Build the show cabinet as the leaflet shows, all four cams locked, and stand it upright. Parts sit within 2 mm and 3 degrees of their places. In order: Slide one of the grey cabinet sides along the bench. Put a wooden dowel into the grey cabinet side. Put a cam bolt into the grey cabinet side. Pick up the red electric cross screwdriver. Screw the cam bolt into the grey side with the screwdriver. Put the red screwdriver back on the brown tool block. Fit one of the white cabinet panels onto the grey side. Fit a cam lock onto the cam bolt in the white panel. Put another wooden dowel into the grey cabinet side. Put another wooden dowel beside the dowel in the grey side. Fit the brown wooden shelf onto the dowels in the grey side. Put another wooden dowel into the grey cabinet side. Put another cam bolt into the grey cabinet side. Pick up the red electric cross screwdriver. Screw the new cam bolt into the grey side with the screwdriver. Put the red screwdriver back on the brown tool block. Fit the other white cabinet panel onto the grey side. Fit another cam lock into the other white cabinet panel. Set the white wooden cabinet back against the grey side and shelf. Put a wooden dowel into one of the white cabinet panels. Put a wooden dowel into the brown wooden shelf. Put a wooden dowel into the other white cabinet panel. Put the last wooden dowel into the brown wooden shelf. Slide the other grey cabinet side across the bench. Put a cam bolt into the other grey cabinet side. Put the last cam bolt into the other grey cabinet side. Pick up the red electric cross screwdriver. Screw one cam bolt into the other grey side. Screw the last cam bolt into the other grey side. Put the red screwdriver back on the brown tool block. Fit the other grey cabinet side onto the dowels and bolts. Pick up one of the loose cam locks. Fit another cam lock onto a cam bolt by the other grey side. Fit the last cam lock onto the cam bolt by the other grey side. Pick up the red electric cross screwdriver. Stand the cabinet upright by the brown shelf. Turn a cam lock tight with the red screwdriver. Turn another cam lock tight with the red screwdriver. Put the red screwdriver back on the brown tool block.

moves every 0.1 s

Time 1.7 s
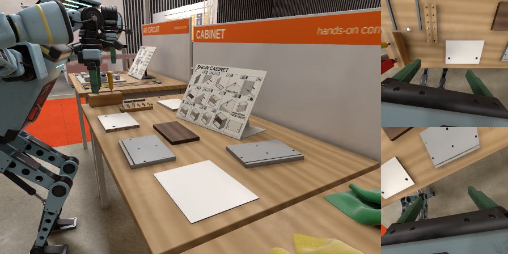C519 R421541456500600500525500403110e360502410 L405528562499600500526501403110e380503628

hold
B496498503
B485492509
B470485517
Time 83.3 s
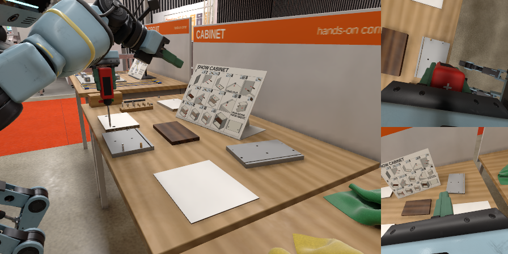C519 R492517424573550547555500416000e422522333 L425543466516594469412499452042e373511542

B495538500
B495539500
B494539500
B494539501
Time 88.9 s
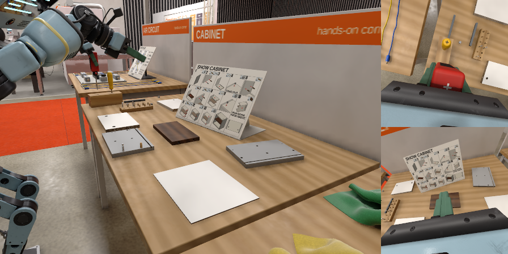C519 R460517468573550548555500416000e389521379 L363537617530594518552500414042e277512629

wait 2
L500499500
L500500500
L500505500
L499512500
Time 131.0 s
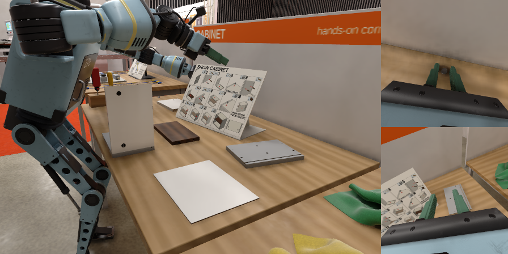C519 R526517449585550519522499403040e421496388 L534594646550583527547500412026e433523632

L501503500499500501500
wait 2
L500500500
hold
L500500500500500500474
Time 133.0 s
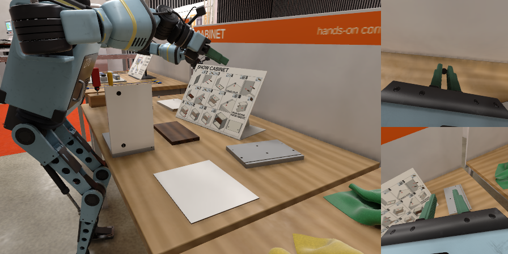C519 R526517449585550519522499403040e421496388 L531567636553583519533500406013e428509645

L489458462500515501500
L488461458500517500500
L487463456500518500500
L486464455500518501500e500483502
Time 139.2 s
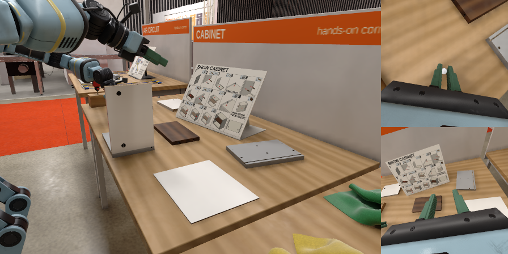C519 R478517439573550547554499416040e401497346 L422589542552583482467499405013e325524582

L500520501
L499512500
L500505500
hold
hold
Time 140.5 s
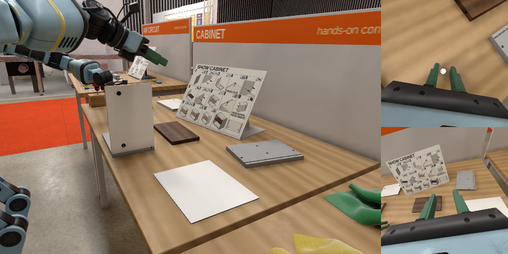C519 R478517439573550547554499416040e401497346 L422590542552583482467500405027e325525582

L500484500
hold
hold
L500500500
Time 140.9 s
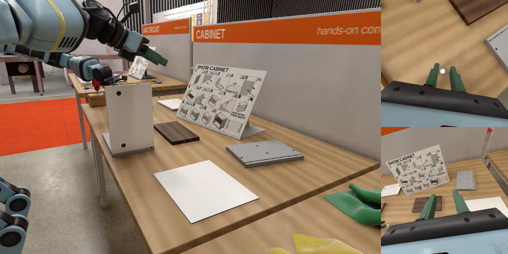C519 R478517439573550547554499416040e401497346 L422586542552583482467500405027e324523583

hold
hold
R497502507499498501486 L498495505500499499500
R492504515498496502500 L494489512500497498500
R485508528495494503500 L489479522500493496500
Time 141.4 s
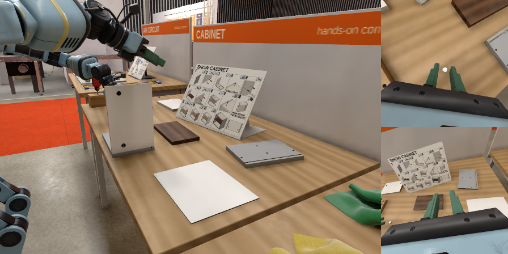C519 R477518442571552548556499417026e402497348 L421584544554583483469500405027e322522585

R479511540493491504500 L485470530500491494500e472486520
R476514547492489504500 L483465536500489493500e466483521
R475515548492489504500 L482463538500489493500
R475516548492489505500 L482462538500489492500
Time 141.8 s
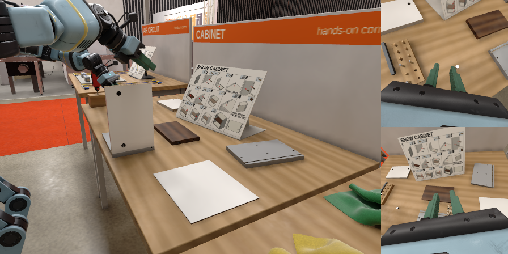C519 R466525463559562552570493429026e411497359 L413567561565576493486503401027e308516593

R475518548492489506500e523499538 L481463538500488492500
R475520547493489505500e520499538 L481463539500488493500
R475521546493489504500 L481462539501489493500
R476525544492489505500 L481461538501489492500
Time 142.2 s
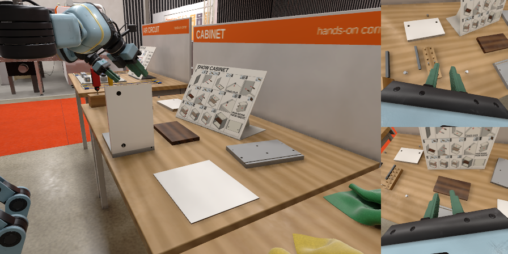C519 R454533483545572553581491442026e420498375 L404551577573568506504504400027e292510598

R477528543492490505500 L480464538500489493500
R477527543493490505500e511505542 L481463539500489493500
R476528543493490505500e509505544 L481462539500488492500
R477529542493490504500e506507545 L481461539500488492500
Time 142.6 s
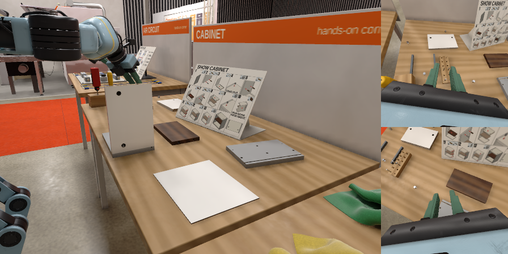C519 R444546502532581550589492456026e424500395 L396535594578559519522503403027e278505599

R478531541493490504500e503510545 L480463538500489493500
R479532540494490504500e500511544 L481463537501489493500
R479535538494491504500 L482467534500490493500
R479535537494491504500 L487475526500492495500
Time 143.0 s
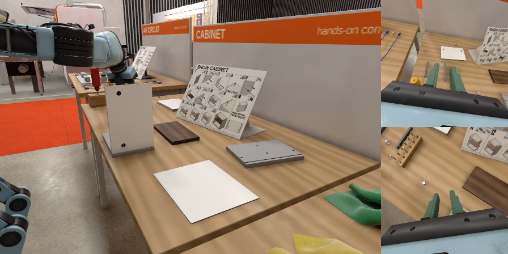C519 R435560519521587545595493470026e424506414 L387519609580551532537500407027e268500599

R479536537494491504500 L492484517500495497500
R480537537494491504500 L496493508
R480536536494491504500
R481535534494492504500e480514545
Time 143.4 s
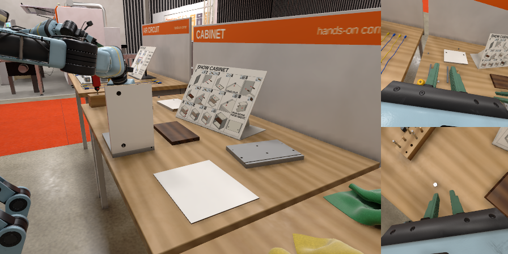C519 R426576534509592539599497483026e418513434 L386517612580550534539500408027e265499598

R483532531495493503500e478512543
R487524524497494502500
R492514515498496501500
R497506506
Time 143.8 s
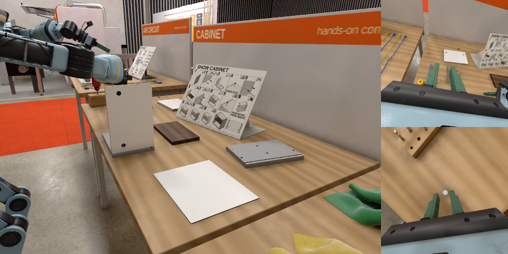C519 R421585543504594534600499491026e410518449 L386517612580550534539500408027e265499598

R499502502
hold
hold
hold
R501508503500496501500
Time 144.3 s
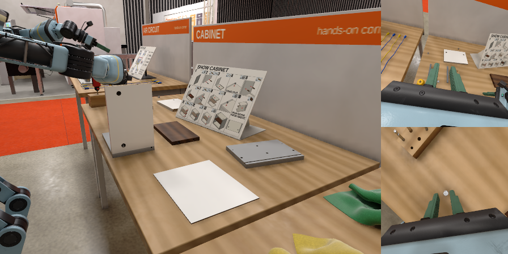C519 R421585543504594534600499491026e409518449 L386517612580550534539500408027e265499598

R502516505500492501500
R501519504500493501500
R501516502
R500510501500499500500
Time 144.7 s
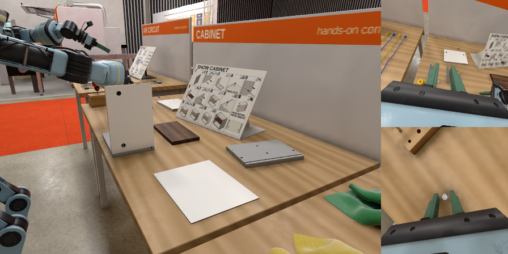C519 R421592545500594534600500499026e406522452 L386517612580550534539500408027e265499598

R500503500
hold
hold
R500503500
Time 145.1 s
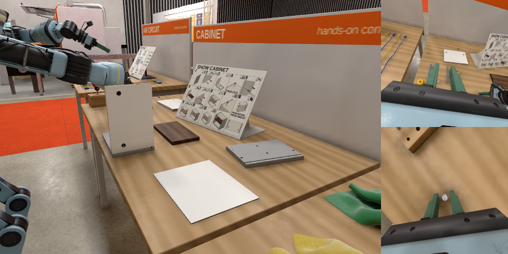C519 R421593545500594534600500500026e405523453 L386517612580550534539500408027e265499598

R500504500
hold
R500501500
hold
hold
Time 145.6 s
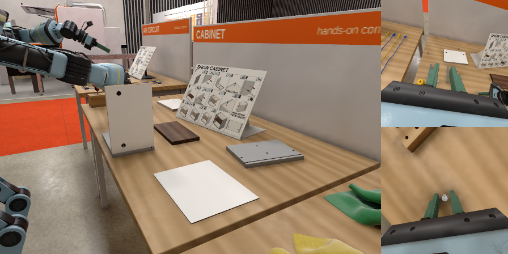C519 R421594545500594534600500500026e405523453 L386517612580550534539500408027e265499598

R500500500500500500474
hold
hold
hold
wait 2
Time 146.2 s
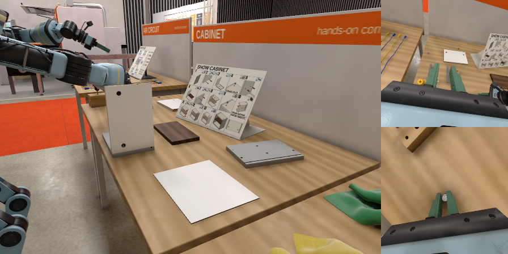C519 R421594545500594534600500500012e405523453 L386517612580550534539500408027e265499598

R500495500
R500488500
R500478500
R500468500500501501500
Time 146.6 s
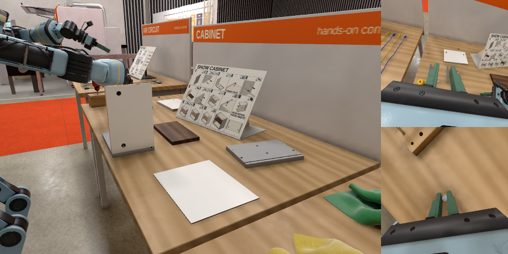C519 R421588545500594534600500500012e407521452 L386517612580550534539500408027e265499598

R499457499499502502500e511475495
R498450497499503503500e512471494
R497445496499504505500e511471494
R496444496498505506500
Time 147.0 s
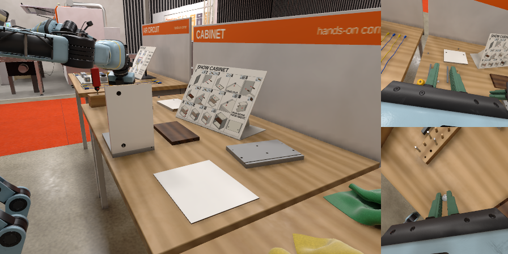C519 R420569544498594534600505495012e412510449 L386517612580550534539500408027e265499598

R496443496498505505500
R497443496499505505500
R498446492499505506500
R500451487498506507500e505475492
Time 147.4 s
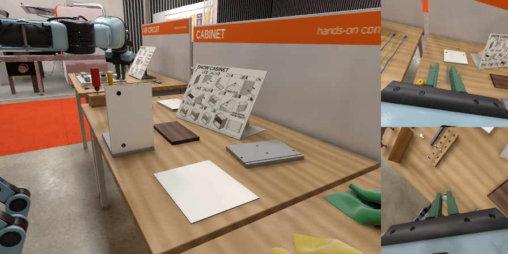C519 R419545541493594532598512487012e414499447 L386517612580550534539500408027e265499598

R505465474498507508500e511482479
R509479460498509509500e517493465
R513490450498510510500e518502455
R514495446497510511500e516505452
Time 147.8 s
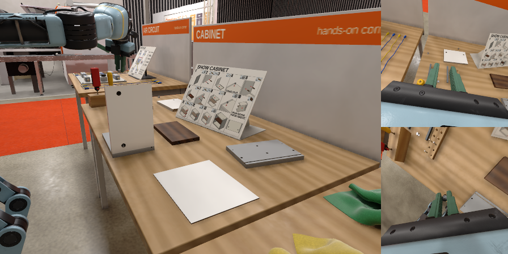C519 R424533523484594531593525472012e420495434 L386517612580550534539500408027e265499598

R515496444497510511500e513505450
R515498444497510512500e510506451 L500501500
R515495444497511512500
R514498443497512512500
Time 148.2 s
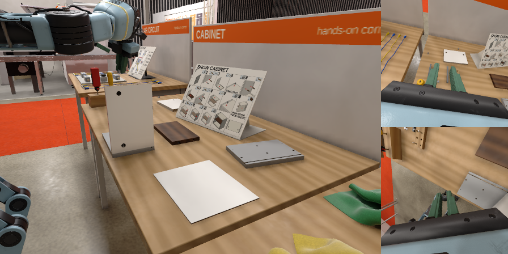C519 R429531503474592530583537458012e425497413 L386517612580550534539500408027e266499598

R514496444497513513500
R514496444496513514500
R515496445496513515500e494501457
R515496445497514515500
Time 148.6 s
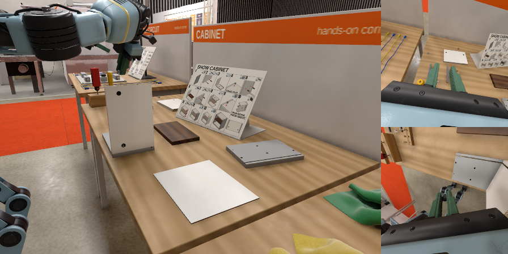C519 R436530479462587532564549441012e424499393 L386517612580550534539500408027e266499598

R515494445497514515500
R514495445496514515500
R515495446496515515500
R515495446496515515500
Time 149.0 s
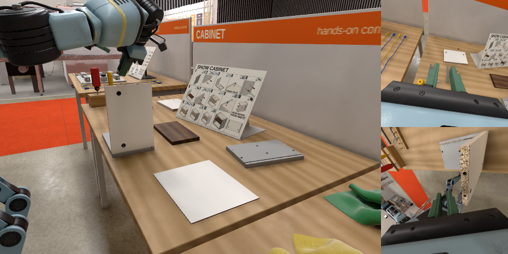C519 R443527452450578539534558426012e420500377 L386517612580550534539500408027e266499598

R515494446496516516500e488498473
R514495447496516517500e489495476
R513500453496516517500e490500481
R510509462496517517500e492506485
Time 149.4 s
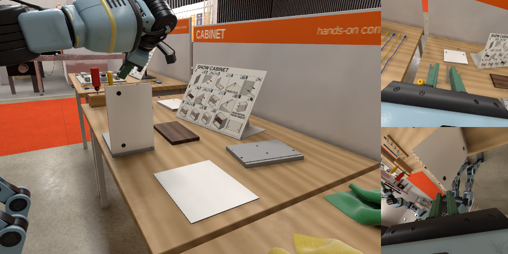C519 R449526433444568546504558419012e416499366 L386517612580550534539500408027e266500598

R505523479496517518500e493512490
R499539494496518518500e495515492
R496550505495519519500
R495554509495520519500
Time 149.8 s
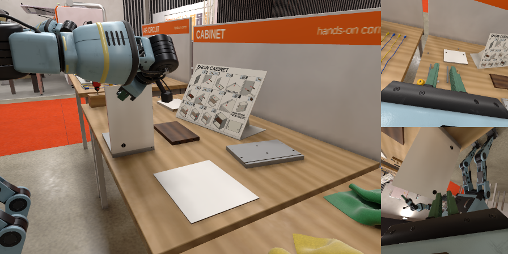C519 R449543429441554559462546420012e413505362 L386517612580550534539500408027e266499598

R495555511496520520500
R495554511496520520500
R495555510495520520500
R496555510495520520500
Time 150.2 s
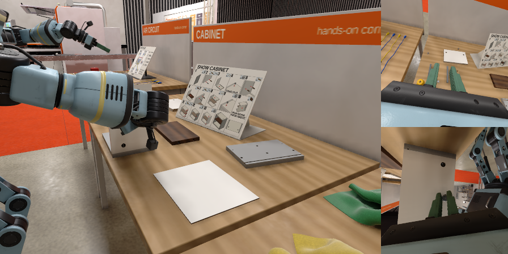C519 R447567433446542573429524434012e411516363 L386517612580550534539500408027e266499598

R496553510496520519500e491534505
R497549509496519518500e488537505
R498538506496514514500e489530505
R499524505498509509500e493519504
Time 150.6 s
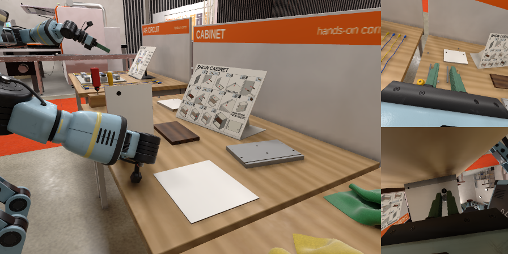C519 R445586436456535583412502452012e406530365 L386517612580550534539500408027e266499598

R500511503e495509502
hold
R500500500499500500500
hold
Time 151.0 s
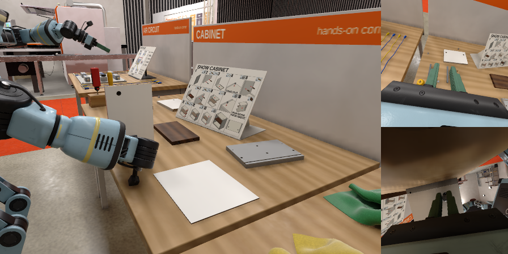C519 R445588437457534583411500454012e405533366 L386517612580550534539500408027e266499598

R500500500500500500500
hold
hold
hold
R496501506
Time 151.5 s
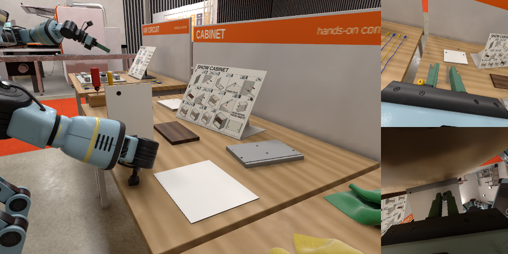C519 R445588437457534583411500454012e405533366 L386517612580550534539500408027e266499598

R494502511500501499500e495505497
R495501508e495505497
hold
hold
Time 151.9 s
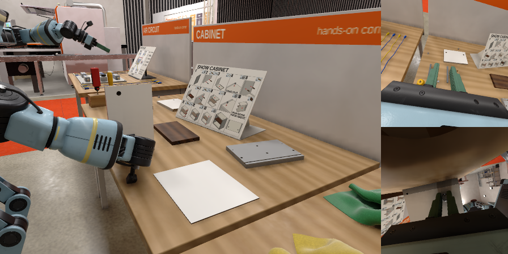C519 R443588440458535584411500455012e404534365 L386517612580550534539500408027e266499598

hold
hold
R500501502499500500500
R499502503
R499501503
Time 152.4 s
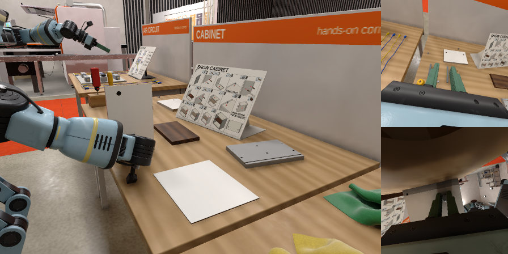C519 R443588440458535584411500455012e404534365 L386517612580550534539500408027e266499598

R499500503
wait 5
R500500501
R499500501
hold
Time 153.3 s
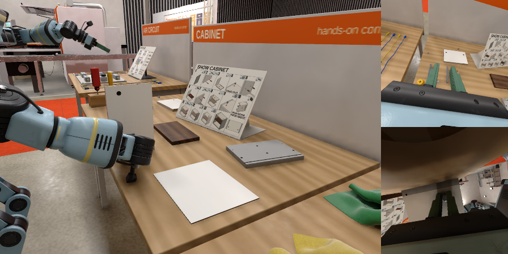C519 R443588441458535584411500455012e404534365 L386517612580550534539500408027e266499598

hold
R500501501500500501514
R500501501500500501507
hold
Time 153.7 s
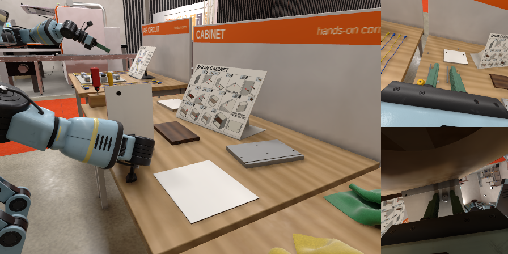C519 R443589441458535584411499455020e404534365 L386517612580550534539500408027e266499598

R500500500
R500500499
R502501495
R504502491
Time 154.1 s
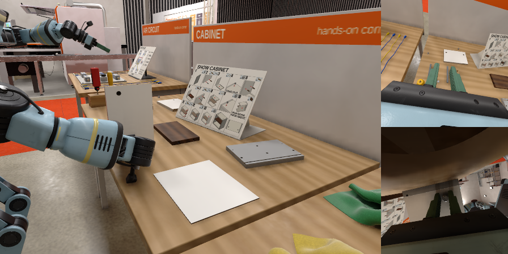C519 R444589440458535584411499455019e404534365 L386517612580550534539500408027e266499598

R503501493
R501500497
hold
hold
R500500500500500500480
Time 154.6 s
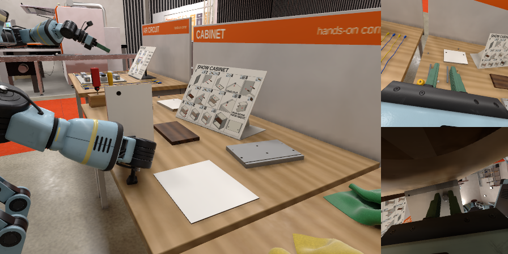C519 R444589439458535584411499455019e404534365 L386517612580550534539500408027e266499598

hold
hold
hold
R500500501
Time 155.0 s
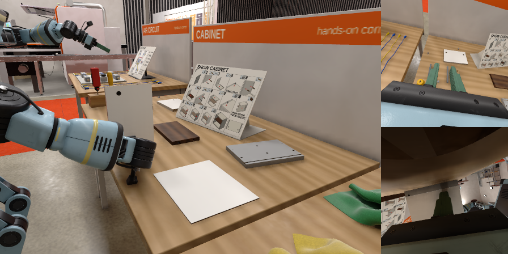C519 R444589439458535584411499455000e404534365 L386517612580550534539500408027e266499598

R499501503
R498501506500500499500
R497500506
R497500505
